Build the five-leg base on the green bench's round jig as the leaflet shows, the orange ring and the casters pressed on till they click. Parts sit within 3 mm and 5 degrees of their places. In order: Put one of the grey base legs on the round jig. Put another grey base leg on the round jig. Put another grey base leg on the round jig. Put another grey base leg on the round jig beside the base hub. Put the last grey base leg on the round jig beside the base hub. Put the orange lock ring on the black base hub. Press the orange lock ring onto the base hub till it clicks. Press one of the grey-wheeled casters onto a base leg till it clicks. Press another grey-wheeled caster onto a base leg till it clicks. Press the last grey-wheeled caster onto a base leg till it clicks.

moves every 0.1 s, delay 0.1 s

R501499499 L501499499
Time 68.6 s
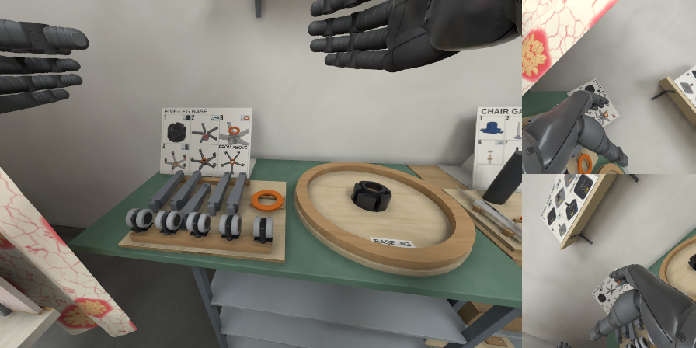C531 R512487300414501551551503586096t515488623i521606624m504606625r487607622l472604602e601532269 L452493303567500574574496433096t515512623i521394624m504394625r487393622l472396602e372524226 E506514

R501497498 L501497498
R501492496e501494497 L501492497e500491493
R501486495501500500500e501488493 L501486495501500500500e500482488
R501480495e502482490 L500480494e500474485
R501478496501500500500e503480489 L501477496e501469485
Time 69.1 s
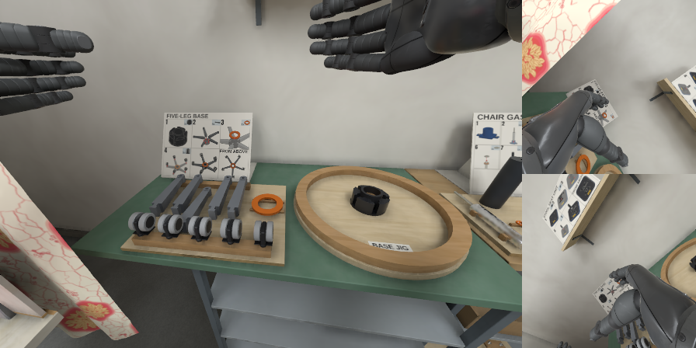C529 R512487302414501551551502586096t515488623i521606624m504606625r487607622l472604602e601533270 L452494305567499574574496433096t515512623i521394624m504394625r487393622l472396602e373524226 E506514

R501474498e502477489 L501474498e502466485
R501472499e500476489 L501471499500500500500e503464485
R501472499e500475489 L501471499e503464485
R501476498e501478490 L501475498e502467487
R501478499e501480491 L501478498e502470490
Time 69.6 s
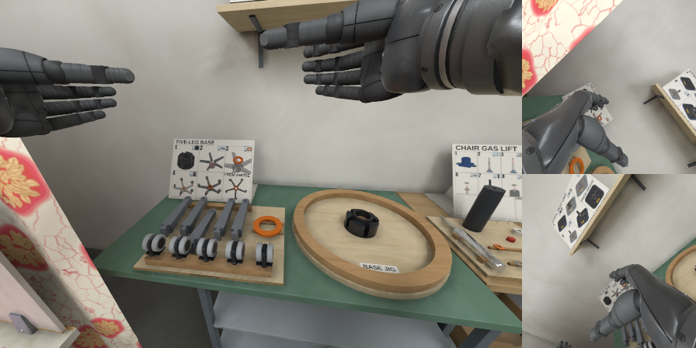C524 R513490311414501551551502586096t515488623i521606624m504606625r487607622l472604602e603537274 L453497315567499574574496433096t515512623i521394624m504394625r487393622l472396602e375523229 E506514

R501478500e501480491 L501479499e502470491
R501478500e501479491 L500479500e502470491
R501477499e501479491 L501477500e502469491
R501477499e500478492 L501476500e503468491
R502478500e500479492 L501477500e503469492
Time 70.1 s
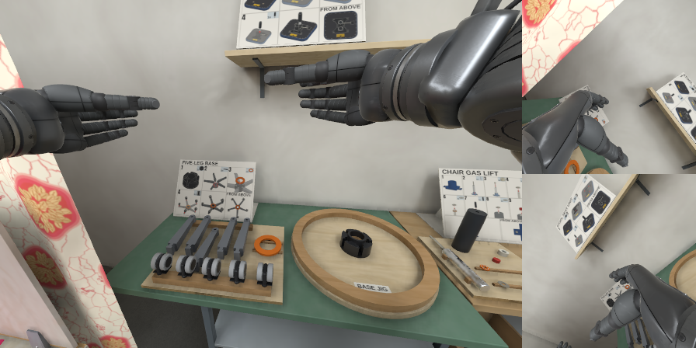C521 R514494320414500551551502586096t515488623i521606624m504606625r487607622l472604602e604541278 L454500324567499574574497433096t515512623i521394624m504394625r487393622l472396602e377522233 E506514

R502478500e500480493 L501478500e502471493
R501479500e500480493 L501479500e502472494
R501478501e500479494 L501478500e503471494
R501478501e500479494 L501478500e503471494
R502478501e500479495 L501477500e503471495
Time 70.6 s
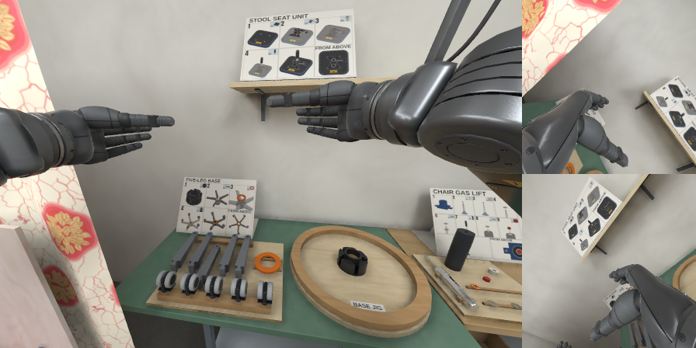C518 R515496327414501551551502586096t515488623i521606624m504606625r487607622l472604602e605544282 L454503331567499574574496433096t515512623i521394624m504394625r487393622l472396602e379521237 E506514

R502478500e499479495 L501477500e503471495
R501477501e499478495 L501477501e503471496
R501478501e499478496 L501478501e503472497
R501478501499500500500e499478496 L501478501e502472497
R501478501e499478497 L501478501499500500500e502472497
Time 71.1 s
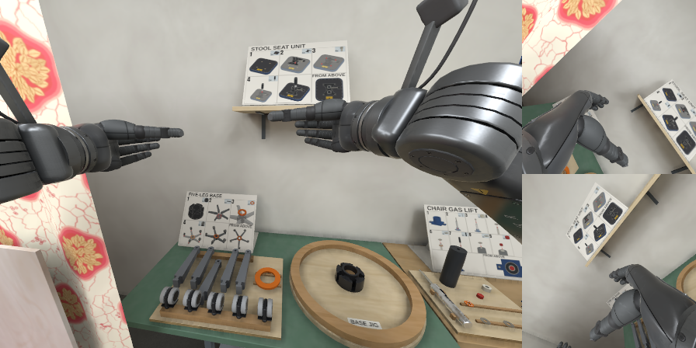C515 R516499334414501551551503586096t515488623i521606624m504606625r487607622l472604602e605548285 L455506337567499574574496433096t515512623i521394624m504394625r487393622l472396602e381521240 E506514

R501479501e500479497 L501478501e502473498
R502482501e501482497 L501482501e501475499
R502487501e501487498 L502487501e501480499
R501492500 L502492500e501488499
R501497500
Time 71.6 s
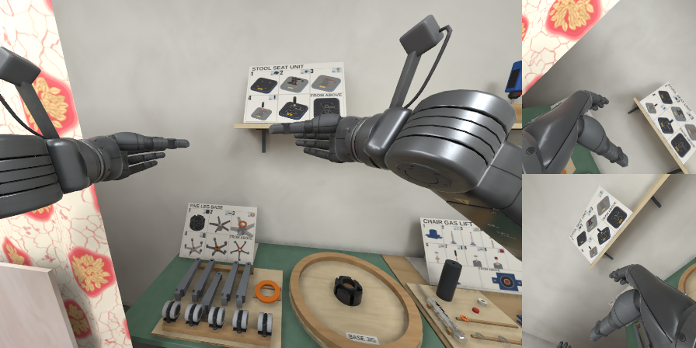C514 R516502337414501551551503586096t515488623i521606624m504606625r487607622l472604602e605549286 L456509340567500574574496433096t515512623i521394624m504394625r487393622l472396602e381519242 E506514

hold
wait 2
L501498500
hold
B504498496
B512492487
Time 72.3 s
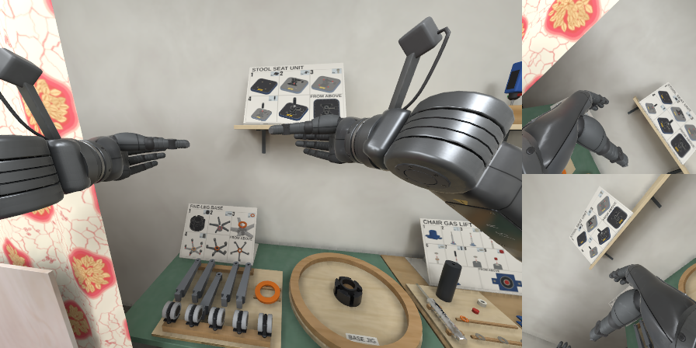C514 R516501337414501551551503586096t515488623i521606624m504606625r487607622l472604602e606549287 L455508340567499574574496433096t515512623i521394624m504394625r487393622l472396602e382519242 E506514

B523485476
B533479466
R509502509499500501500 B540474458
B546469451
B551466447
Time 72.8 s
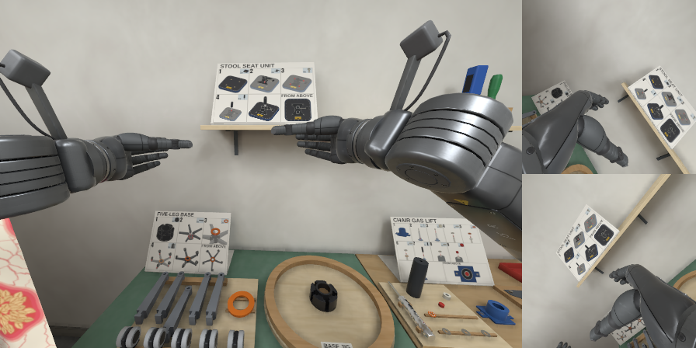C514 R517502337414501551551503586096t515488623i521606624m504606625r487607622l472604602e607550286 L456508341567500574574496433096t515512623i521394624m504394625r487393622l472396602e383518242 E506514

B551465446
B551465446
B548468449
B541473456
B534477464
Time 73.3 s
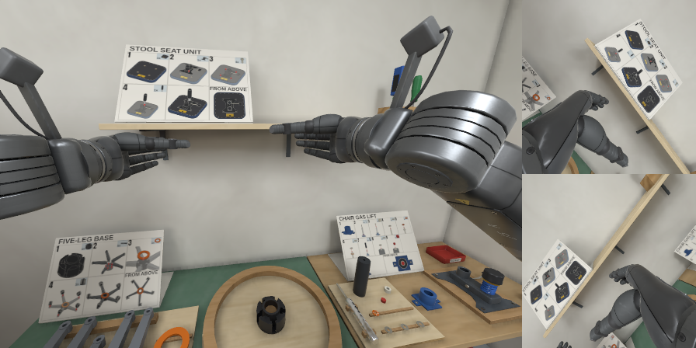C515 R516502336414501551551504586096t515488623i521606624m504606625r487607622l472604602e604549285 L455508340567500574574496433096t515512623i521394624m504394625r487393622l472396602e380519240 E506514

B526483472
B515490483
hold
L496498496500500500500
L496499497
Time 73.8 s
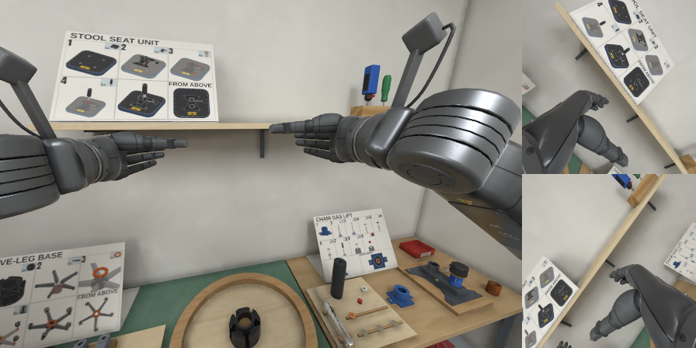C515 R516501336414501551551503586096t515488623i521606624m504606625r487607622l472604602e605549286 L455508339567500574574496433096t515512623i521394624m504394625r487393622l472396602e380519240 E506514

hold
hold
hold
hold
hold
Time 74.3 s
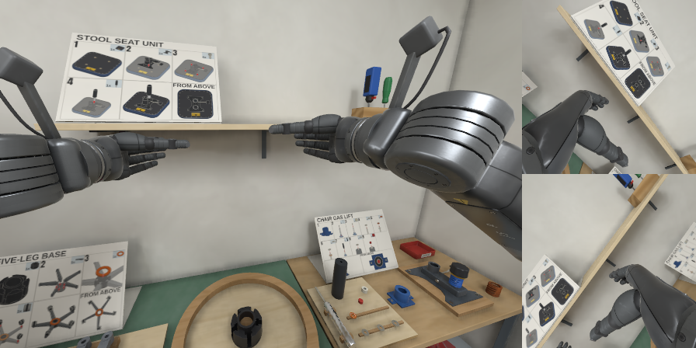C515 R516502337414501551551503586096t515488623i521606624m504606625r487607622l472604602e605549286 L455508340567500574574496433096t515512623i521394624m504394625r487393622l472396602e381519241 E506514

R500499498
hold
hold
E504504
E520523
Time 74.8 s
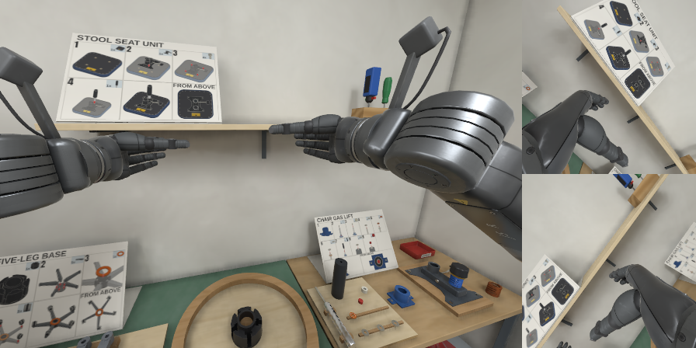C515 R517501336415501552552503585096t515488623i521606624m504606625r487607622l472604602e606549285 L457508340568500573573496432096t515512623i521394624m504394625r487393622l472396602e382519243 E507514

E546555
E574587
E593609
E596612
E584598
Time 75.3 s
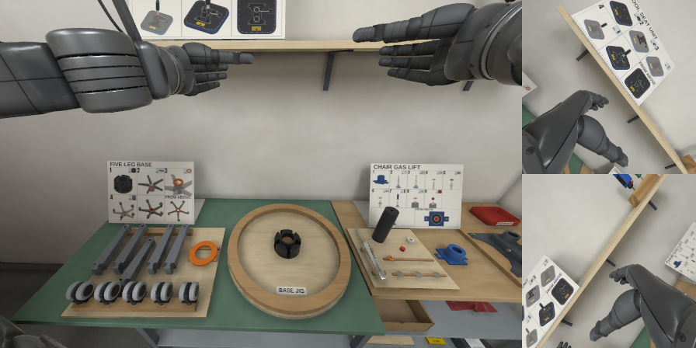C543 R563488324443501582582503557096t515488623i521606624m504606625r487607622l472604602e623536241 L509495352592500539539496408096t515512623i521394624m504394625r487393622l472396602e401505294 E531542

E556567
hold
hold
hold
hold
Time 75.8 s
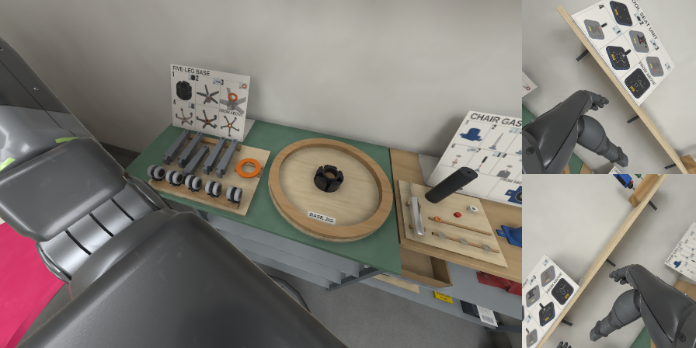C553 R576484317456501590590503544096t515488623i521606624m504606625r487607622l472604602e624531226 L527490352597500525525496403096t515512623i521394624m504394625r487393622l472396602e412501310 E539552

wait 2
R518503515502499508500t500501500i500499500m500499500r500499500l500499500 L501502504496507495500t500499500i500501500m500501500r500501500l500501500
R535508531504498516500t500506501i500494501m500493500r500493500l500495503 L500505509492515490500t500494501i500506501m500507500r500507500l500505503
R544516541504496520500t500511501i500489501m500488500r500488500l500492504 L498507515490518486500t500489501i500511501m500512500r500512500l500508504
R543520540504496520500t500515501i500486501m500488500r500488500 L496508516490517485500t500485501i500514501m500512500r500512500
R540526535504496521500t500513500i500488500m500488500r500488500l501493503 L493508513491516484500t500487500i500512500m500512500r500512500l501507503
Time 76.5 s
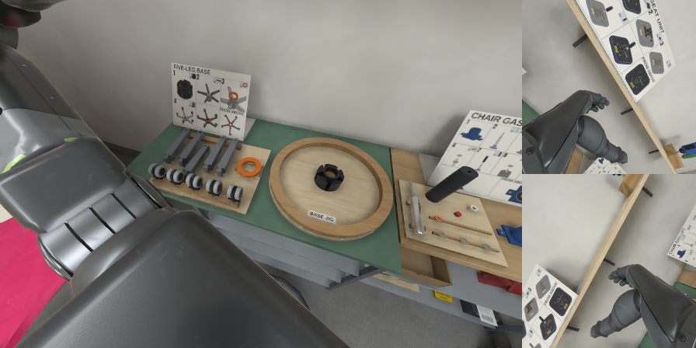C553 R589488329453488588585520548086t515496624i521597625m504597625r488597622l472598605e624543229 L527492356599487507505483402086t515504624i521403625m504403625r487402622l472402605e407516317 E539552

R537529529505496521500t500512500i500489500m500488500r500488500l501494503 L489508510491516483500t500488500i500511500m500512500r500512500l501506503
R531531523505495520500t500513500i500489500m500488500r500488500l500490503 L486509509490514483500t500487500i500511500m500512500r500512500l500510503
R526533519505494520500t500512500i500488500m500488500r500488500l500486502 L484511509489513482500t500487500i500512500m500512500r500512500l500514502
R521534515506493520500t500504500i500495500m500495500r500495500 L482512509489512481500t500496500i500501500m500501500r500505500l500509500
R518533512506493519500t500502500i500495500m500495500r500495500l500494499 L481513508489512481500t501483497i500508499m500504499r500505500l500507499
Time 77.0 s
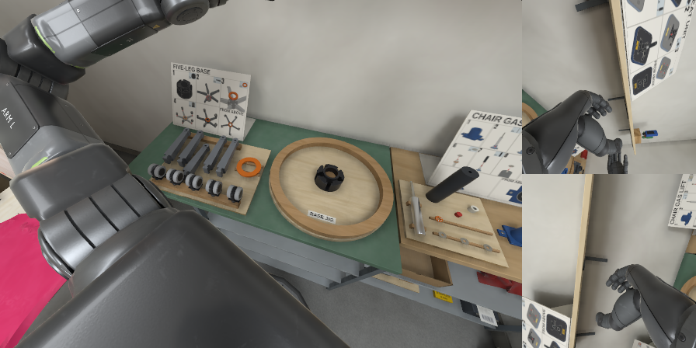C553 R605503343454464581569544558048t515516624i521578626m504579625r488579622l473582611e622561231 L520496361589457488473470409048t515484624i521422626m504421625r488421622l473418611e402540321 E539552

R514530508506493519500t500498500i500499500m500499500l500500499 L480514507489511481500t500499500i500504500m500504500r500503500l500496499
R510528504506493519500t500509499i500494499m500497499l500498500 L479514506489510481500t500499500m500505500r500504500l500501500
R506526501506493519500t500501500i500499500m500498500l500499500 L478515505489510481500t500502501i500501500m500500501r500502500l500503500
R504522498507493518500t500506500i500496500m500498500 L478515505488510481500t500502500m500502500
R502520496507493518500t500498500i500502500 L478516504488510481500
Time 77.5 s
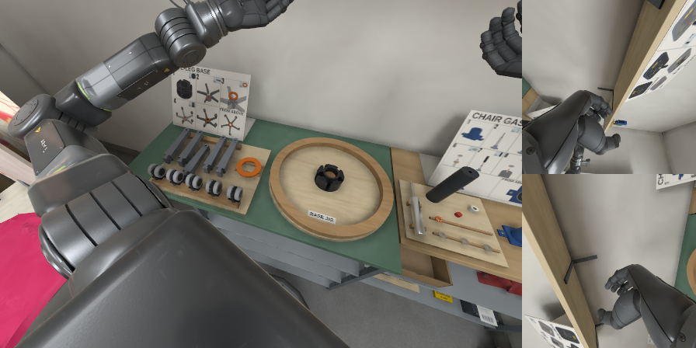C553 R611518346461439569541556572041t515519624i521574625m504575625r488576622l473578610e619575229 L507504366564424485443467425040t515479624i521426625m504423626r488425622l473422609e400561317 E539552

R501518494507493519500t500499500 L478516503488509480500
R500515492507493519500 L477517503488509480500i500499500
R500513491507493519500 L477517502488509480500
R500511489507493518500e497513490 L477517502488510481500
R499510488508494518500e498511490 L478517501489510481500e503526486
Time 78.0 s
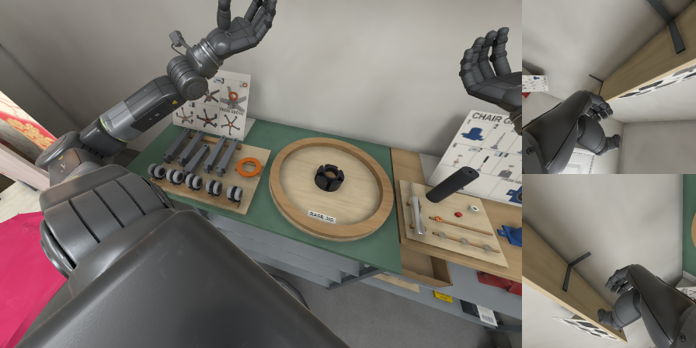C553 R612525343475423558514557581042t515518624i521575625m504575625r488576622l473578610e616585226 L495512368535406495424475441041t515481624i521426625m504426625r488425622l473423609e401577311 E539552

R500509487508494519500e499510489 L478517501489509480500e504527486
R500508488507494519500e503505488 L478517501489509480500e505527486
R500506487507494519500e507498486 L478518501489509480500e505524486
R499505486507494518500e506498487 L478518501489509480500
R501506486506494519500e500505490 L478518501489509479500
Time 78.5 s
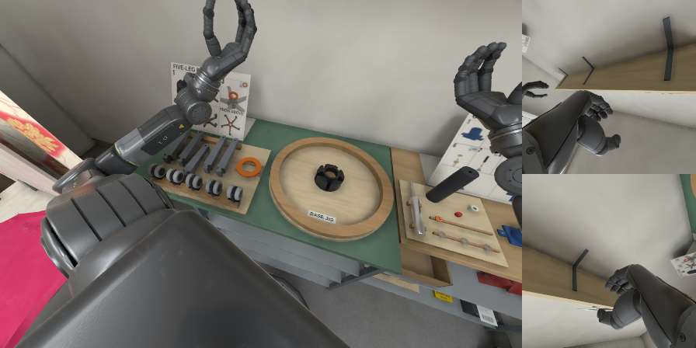C553 R613529337498411546488546588042t515518624i521575625m504575625r488576622l473578610e618587220 L482521370501401511409495458041t515481624i521425625m504426625r488425622l473423609e403590304 E539552

R501506485506494519500e494513492 L478518501490509479500
R501506486506495520500e491517494 L479519502491509479500
R502506486506495520500e490518495 L480520503491508479500
R502507486506495520500e489518495 L480520503491508479500
R503507486506496520500 L480520502491508479500
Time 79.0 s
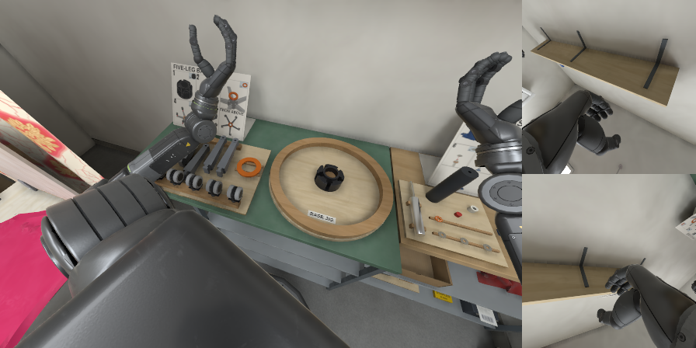C553 R614533329528412538464527589042t515518624i521575625m504575625r488576622l473578610e613595216 L468533373465412532408526472041t515481624i521425625m504426625r488425622l473423609e408600297 E539552

R503508486505496520500 L480521503492508478500
R503509486504496520500 L480521503492508478500
R503510487504496520500 L481521504493508477500
R503511488504496520500 L481522505493507477500
R502512489503496521500 L481523506493506477500
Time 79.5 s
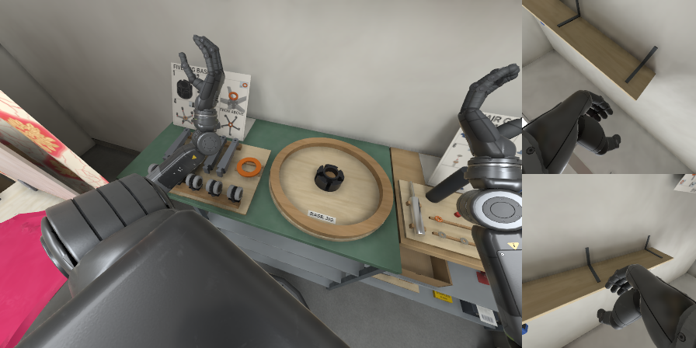C553 R617538323553423535453507588042t515518624i521575625m504575625r488576622l473578610e608602213 L458544375443434548419555479041t515481624i521425625m504426625r488425622l473423609e414609290 E539552

R502513489502496521500 L481524506493506477500
R502514489502497520500 L481525507494505477500
R501516490501497520500 L482525508495504477500
R499517491500497521500 L482526509495503476500
R499518491500497521500e497505492 L481527509494503476500
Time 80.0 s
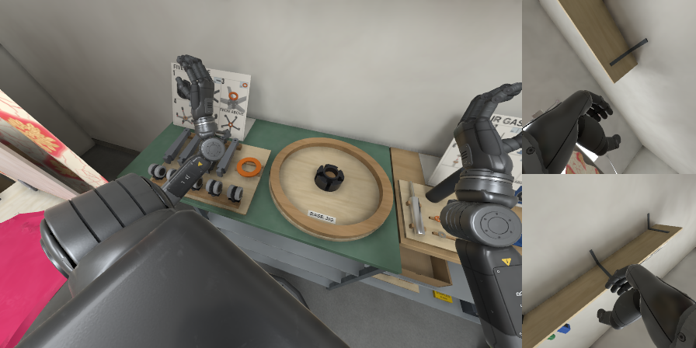C553 R618546319575445537448487584042t515518624i521575625m504575625r488576622l473578610e605607209 L447558380427467560445581478041t515481624i521425625m504426625r488425622l473423609e422617285 E539552

R498520491499497521500 L481528510494502476500
R497521491498497521500 L480528510495501476500
R494522491497497521500 L481530511495500476500
R493523491497497521500 L480530512495500476500
R492525492496498521500 L480531513494499476500
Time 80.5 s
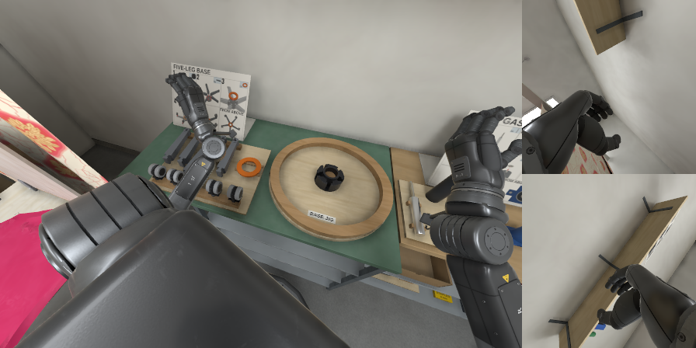C553 R616560314588481544452469582042t515518624i521575625m504575625r488576622l473578610e603609205 L435577386423509563487594470041t515481624i521425625m504426625r488425622l473423609e432622283 E539552

R490525492495498520500 L479531513494498476500
R488525491494497520500 L478532513494497476500e517505506
R487526490494497520500 L478532512494496476500e515503508
R486527490493498519500 L478532512494495477500
R484528489492498519500 L478532512494495477500
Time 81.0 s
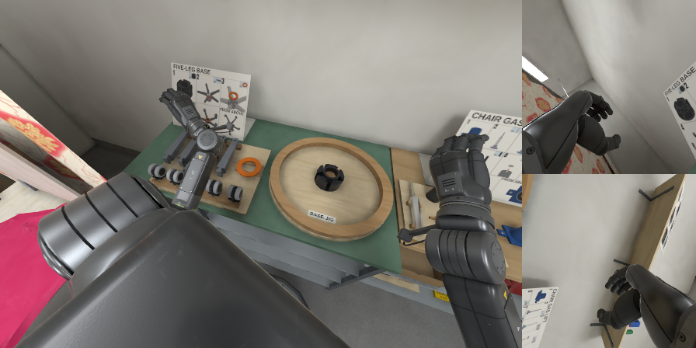C553 R610573310587513548460463584042t515518624i521575625m504575625r488576622l473578610e600612202 L425594392431544557525589462041t515481624i521425625m504426625r488425622l473423609e441625286 E539552

R483529488490497519500 L477532511493496477500
R482528487490497519500 L477531510493496476500
R480529486489498518500 L478530510494495476500
R479529485488498517500 L480529509494495477500
R479529484487498517500 L480528508494496477500e502495516
